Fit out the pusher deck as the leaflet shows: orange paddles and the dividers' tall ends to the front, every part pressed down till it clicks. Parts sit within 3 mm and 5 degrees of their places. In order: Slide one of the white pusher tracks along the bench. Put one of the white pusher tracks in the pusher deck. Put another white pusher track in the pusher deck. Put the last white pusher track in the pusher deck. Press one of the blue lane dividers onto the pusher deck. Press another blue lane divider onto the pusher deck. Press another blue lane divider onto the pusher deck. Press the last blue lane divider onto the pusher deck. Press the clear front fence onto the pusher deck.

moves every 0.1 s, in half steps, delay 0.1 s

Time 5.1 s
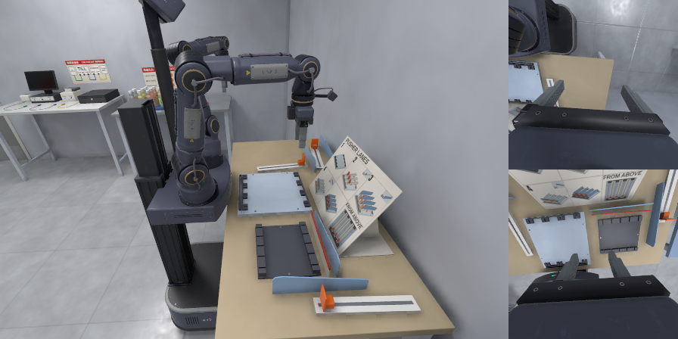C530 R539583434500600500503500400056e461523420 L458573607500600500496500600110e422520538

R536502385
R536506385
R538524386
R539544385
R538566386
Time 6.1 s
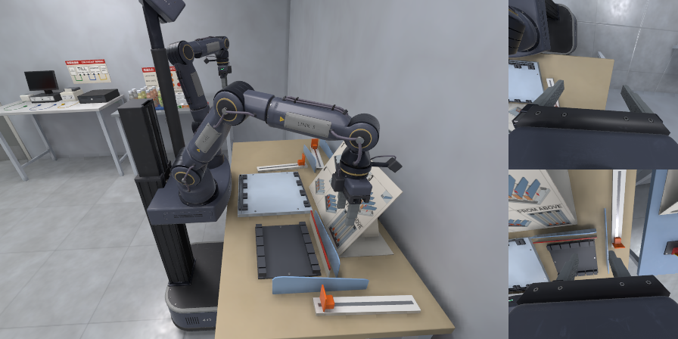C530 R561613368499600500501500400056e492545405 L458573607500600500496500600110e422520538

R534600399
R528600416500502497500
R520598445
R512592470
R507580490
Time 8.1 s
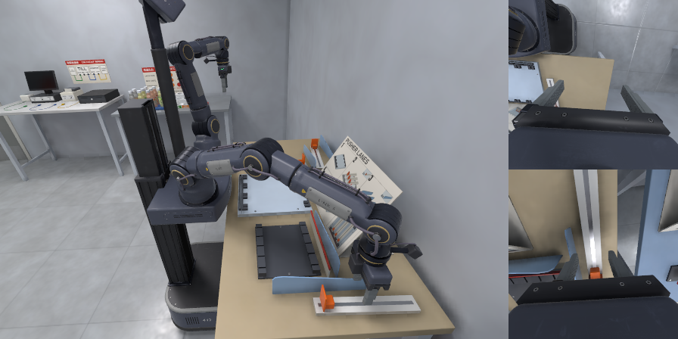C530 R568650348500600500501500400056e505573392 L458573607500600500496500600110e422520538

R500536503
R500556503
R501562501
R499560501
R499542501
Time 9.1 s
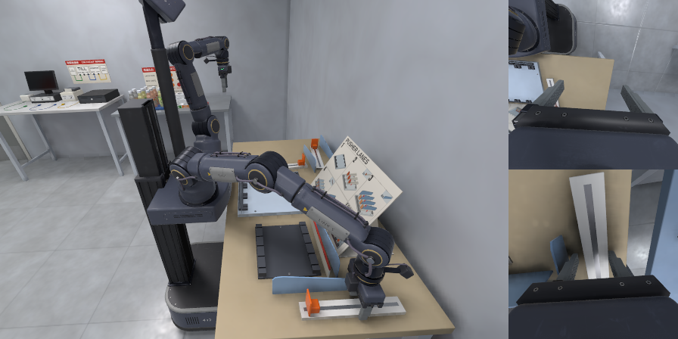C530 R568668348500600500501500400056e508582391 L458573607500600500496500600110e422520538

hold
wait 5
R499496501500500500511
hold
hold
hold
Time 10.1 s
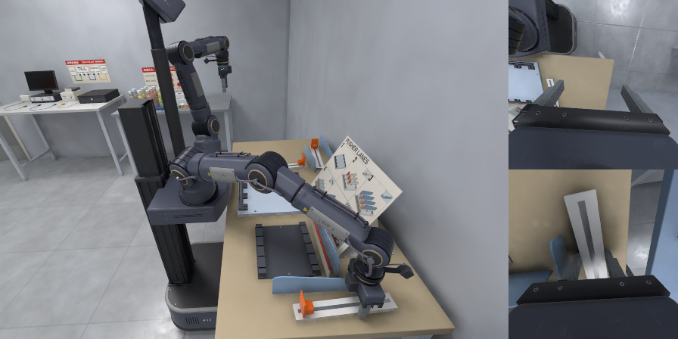C530 R568668349500600500500500400045e508583391 L458573607500600500496500600110e422520538

hold
hold
R497494500
R499486501
R499464501
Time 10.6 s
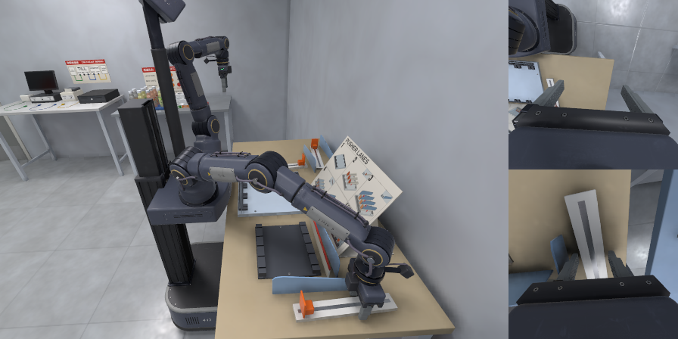C530 R568667348500600500500500400056e508582391 L458573607500600500496500600110e422520538

R497436500
R484418499500498500500
R466422498500494500500
R448438497500490500500
R435466495500488500500
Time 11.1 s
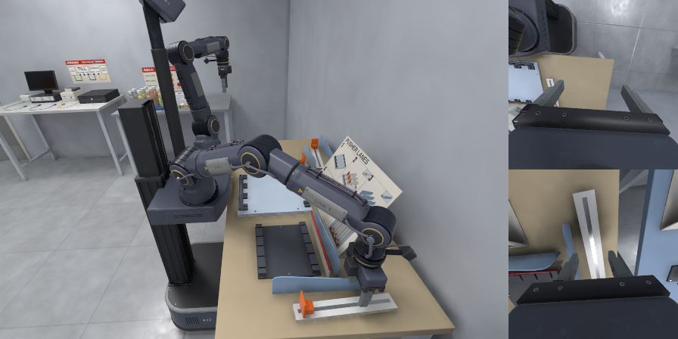C530 R563650348500600500503500400056e504571392 L458573607500600500496500600110e422520538

R441488495500490500500e469450503
R460498495
R482504499500498500500
R492512500
R497512500
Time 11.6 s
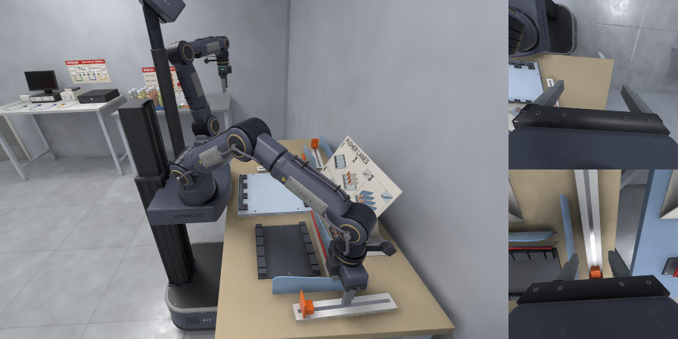C530 R553649347501600500510500400056e496559392 L458573607500600500496500600110e422520538

hold
hold
hold
R499504501
R499516501
R501538501
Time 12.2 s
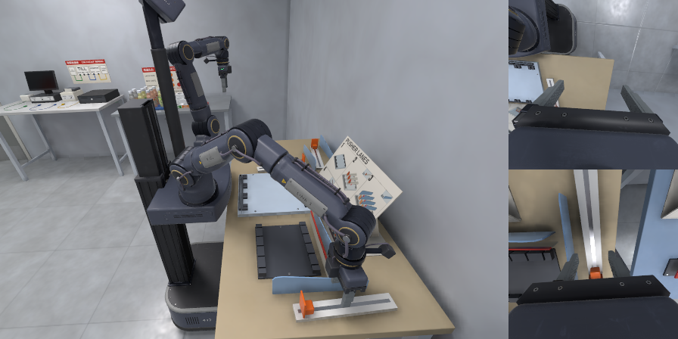C530 R553650347500600500510500400056e497560392 L458573607500600500496500600110e422520538

R503554500
R500562500
R497560500500500500500
R497542500
R499522501
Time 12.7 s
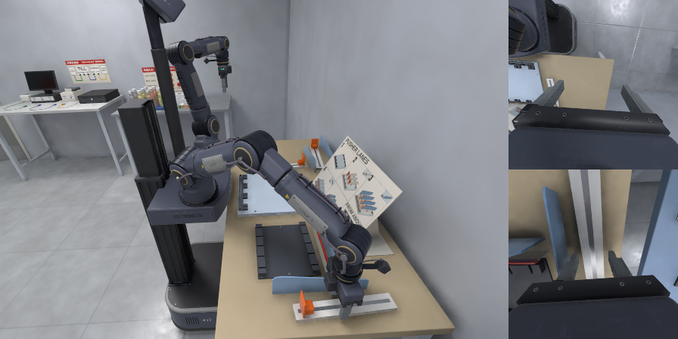C530 R553666347500600500509500400056e501569389 L458573607500600500496500600110e422520538

hold
R499500501
hold
R499498501500500500475
hold
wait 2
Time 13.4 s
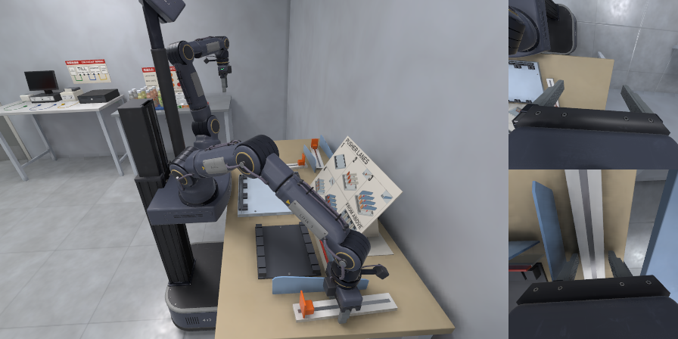C530 R553668347500600500509500400056e501570389 L458573607500600500496500600110e422520538

hold
hold
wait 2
R497490500
R497476500
R499446501
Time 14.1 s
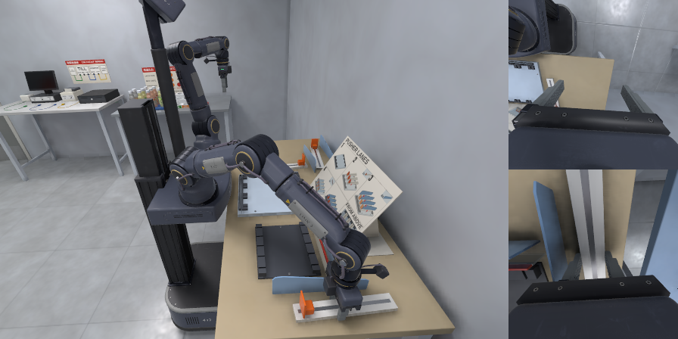C530 R553667347500600500509500400043e501569389 L458573607500600500496500600110e422520538

R499418501
R492404509
R483404520
R470414543
R454430567
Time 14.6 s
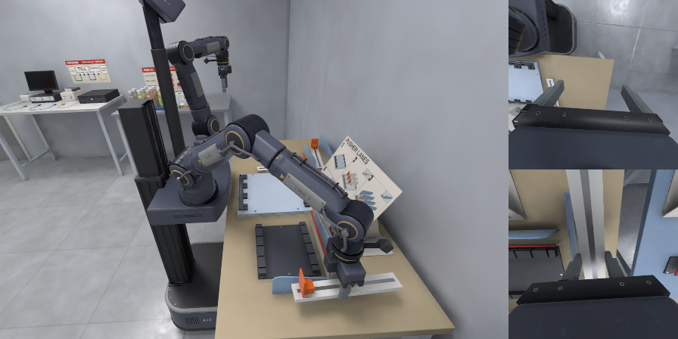C530 R551645350500600500509500400043e495557393 L458573607500600500496500600110e422520538

R442460586
R436482600501502501500
R438496604
R439498608500502500500
R445498608
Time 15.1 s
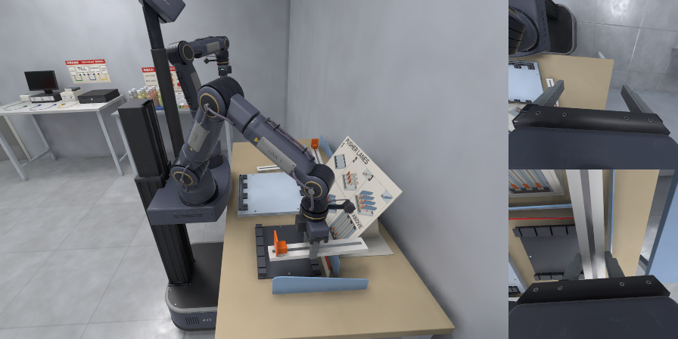C530 R536638375500600500508500400043e480536404 L458573607500600500496500600110e422520538

R448498611501502501500
R452498610
R455498612
R461498612500502500500
R465498614
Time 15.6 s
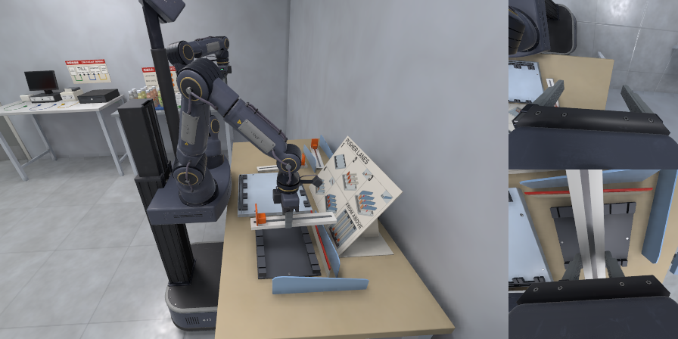C530 R522638408500600500507500400043e465526413 L458573607500600500496500600110e422520538

R468498614
R469498618501502501500
R475498621
R481500618
R483500618
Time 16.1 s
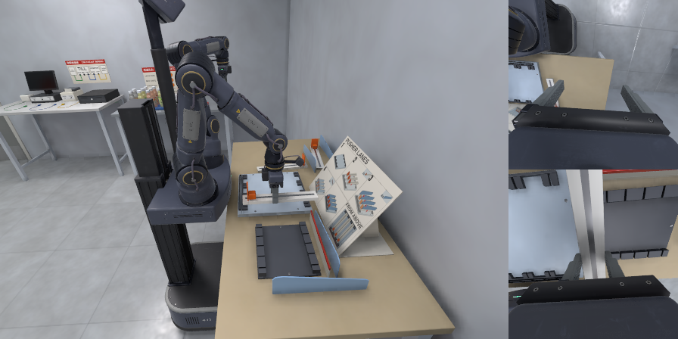C530 R516638437500600499505499400043e463524418 L457573607500600500496500600110e422520538

R486502618501502499500
R489514603
R494530581501502501500e541508562
R498552548e550514557
R499570524
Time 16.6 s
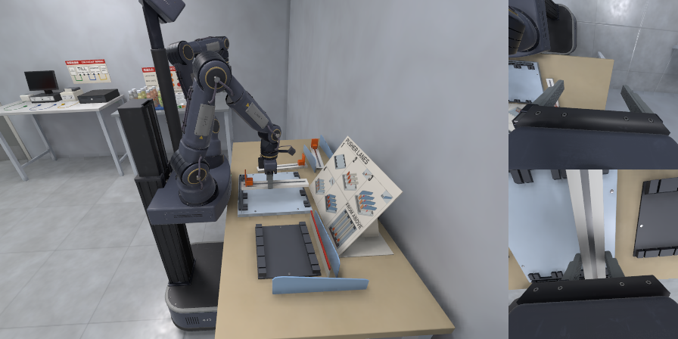C530 R513643464500600499504499400043e472524432 L457573607500600500496500600110e422520538

R499572507
R499562499
R499540496
R500520497
R499506499
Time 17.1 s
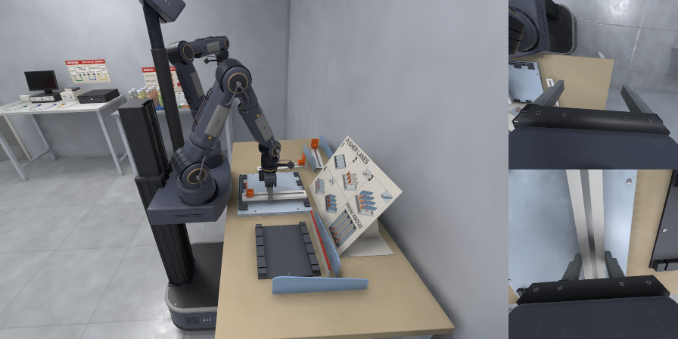C530 R513659465499600500504500400043e485530442 L458573607500600500496500600110e422519538

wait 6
R499500499
hold
hold
hold
R499498499
hold
hold
R499498499
hold
hold
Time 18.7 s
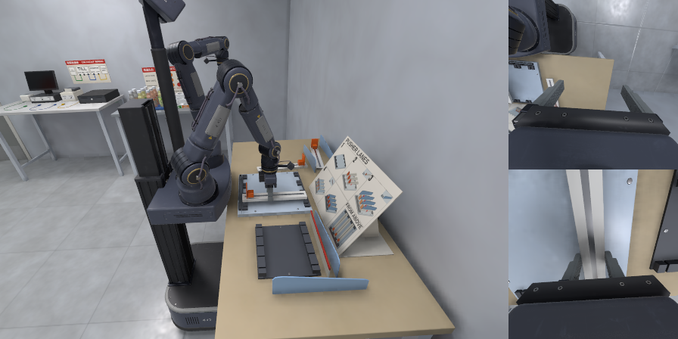C530 R513659465499600500504500400043e486531443 L458573607500600500496500600110e422519538

R501500499
R501502499
R501504499
R499504499
R499506499
R499506499
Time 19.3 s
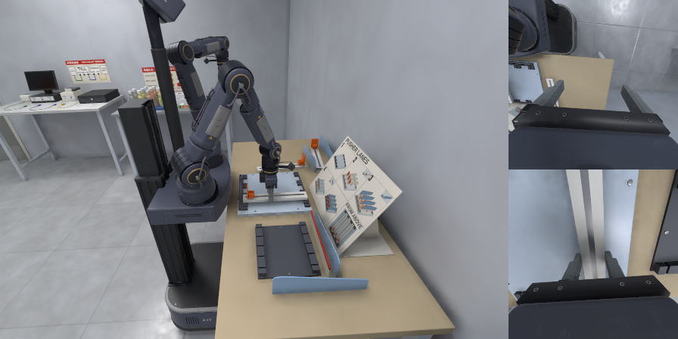C530 R514660465499600500504500400043e487532443 L458573607500600500496500600110e422519538

R499506499
R499506499
R499506499
R499498499
hold
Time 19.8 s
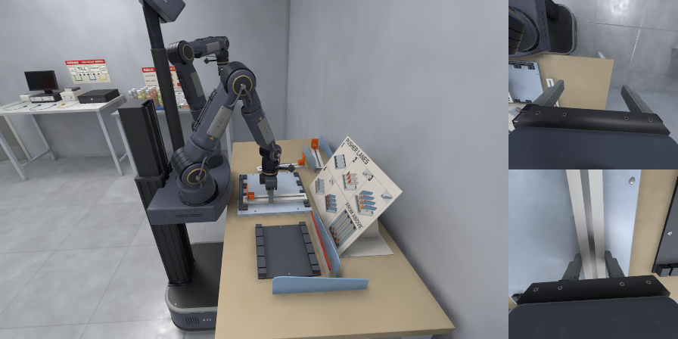C530 R514662465499600500504500400043e489533444 L458573607500600500496500600110e422519538

hold
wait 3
R499500499
R499502499
hold
hold
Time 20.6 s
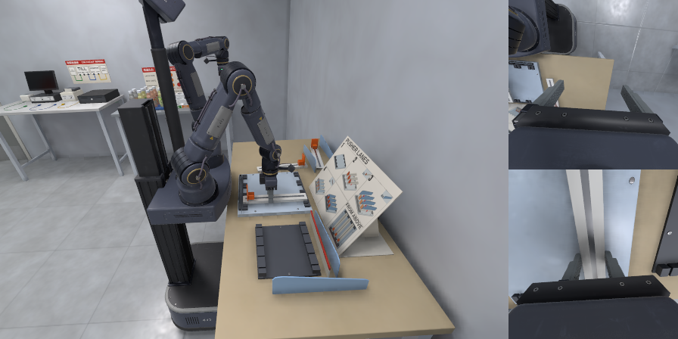C530 R514662465499600500504500400043e488533444 L458573607500600500496500600110e422519538

hold
R497496500
R499492501
R500488500
R500488500
hold
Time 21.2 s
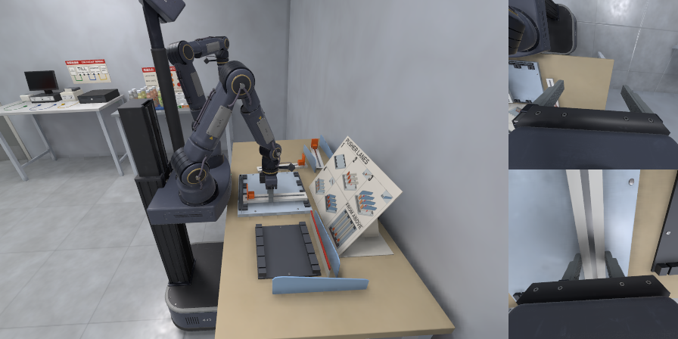C530 R514661465499600500504500400043e487532443 L458573607500600500496500600110e422519538

R497500500
R499504499
R499506499
R499506499
R499506499
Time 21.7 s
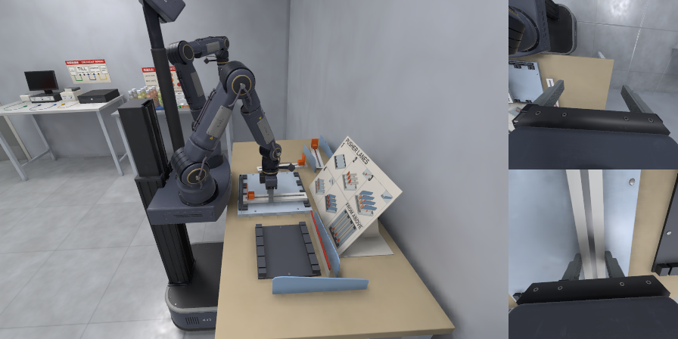C530 R514662466499600500504500400043e488532444 L458573607500600500496500600110e422519538

R499506499
R499504499
hold
hold
R497506500
R497514500
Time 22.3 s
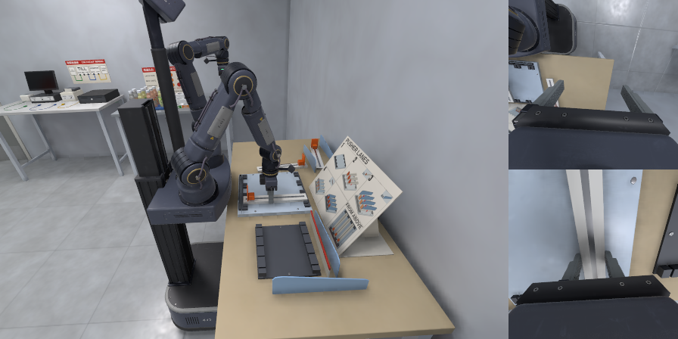C530 R514663465499600500504500400043e489533445 L458573607500600500496500600110e422519538

R499518499
R499520499
R499522499
hold
R499514499
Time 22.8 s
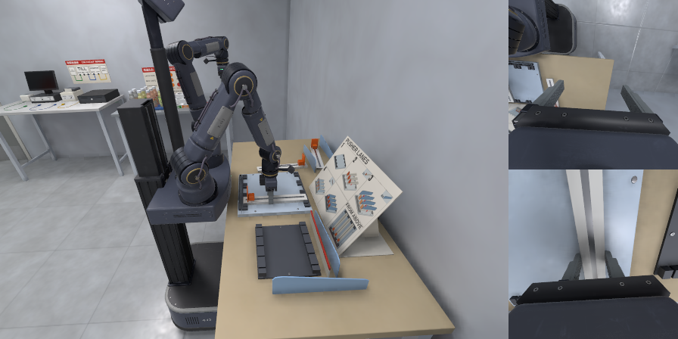C530 R514664465500600500504500400043e490534445 L457573607500600500496500600110e422519538

R497506500
R497500500
R497496500
hold
hold
hold
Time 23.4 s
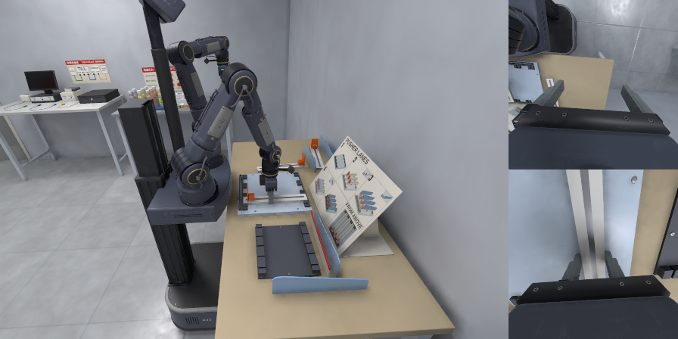C530 R514664465500600500504500400043e489533445 L458573607500600500496500600110e422520538

R497500500500500500517
hold
hold
hold
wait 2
R499490499 L501498496500504500460
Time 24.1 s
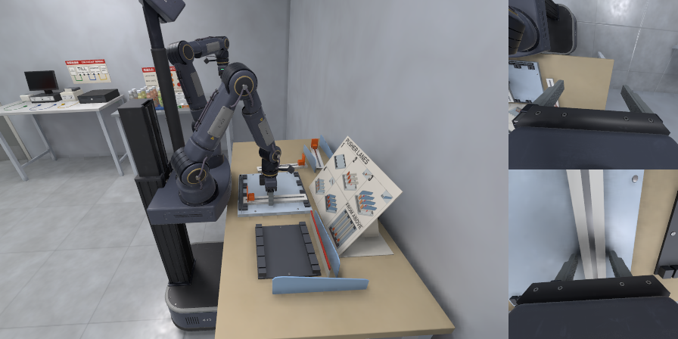C530 R514664466500600500504500400060e489534445 L458573607500600500496500600110e422519538

R500478497 L506498491500510500460
R499454496 L518500481500522500460
R501432490 L534500471500536500500
R504416473 L546498461500552500460
R509410450 L556498454500562500463
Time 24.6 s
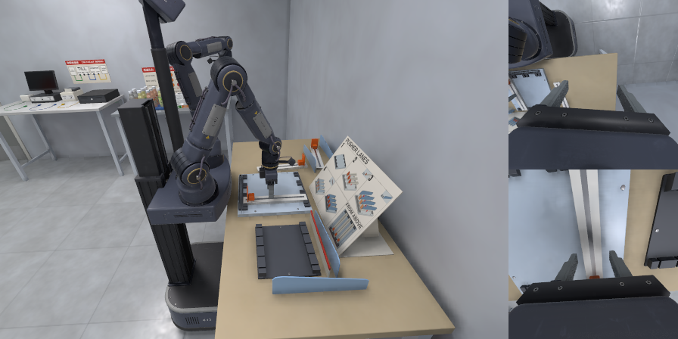C530 R514652464500600500504500400060e482529440 L464573603499600500518500598086e420520539

R513408423 L561498451500566497500
R518408404 L563500450499568499500
R520408394 L563500450500568500500e499502527
R521406392 L563500450500570500500
R518406406 L563498450499570499500
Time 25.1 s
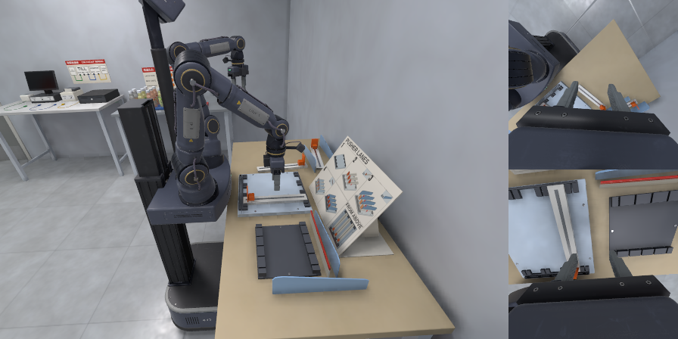C530 R519626441500600500504500400060e461523420 L481573589499600500574500568056e416521545

R512410431 L563500452499568499500
R508416455 L564502451499568499500
R504430476 L563508452499568499500
R500458492 L563526452501568499500
L561546451501568499500
